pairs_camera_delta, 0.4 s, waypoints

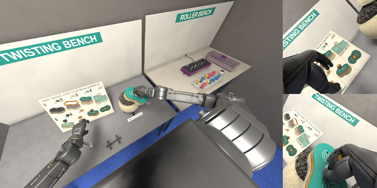R -29 10 665, -37 42 83, -67 -74 7, 20, tips 14 32 102, 18 66 106, 4 62 104, -11 65 102, -23 70 92. L -345 208 598, -17 24 96, 16 96 -21, 41, tips 12 -12 104, 20 -66 106, 5 -67 105, -8 -34 55, -18 -33 50. Base. Head -31 52. Camera 791, 0 -62 -79

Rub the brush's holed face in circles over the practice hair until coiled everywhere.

R: position x=-38 y=-4 z=-11 rotation rx=-0.9 ry=+0.5 rz=+0.2 grip=-14 thumb thumb_x=+0 thumb_y=+26 thumb_z=-12 index index_x=+0 index_y=-7 index_z=+0 middle middle_x=+0 middle_y=-10 middle_z=-3 ring ring_x=+0 ring_y=+0 ring_z=+0 | L: position x=-1 y=+0 z=+1 grip=+1 index index_x=+0 index_y=+0 index_z=+0 middle middle_x=-1 middle_y=+0 middle_z=+0 ring ring_x=+0 ring_y=+0 ring_z=-1 little little_x=+0 little_y=+0 little_z=-1 | base forward=+0 left=+0 turn_left=+0.0 | head pan=+0.1 tilt=+0.0
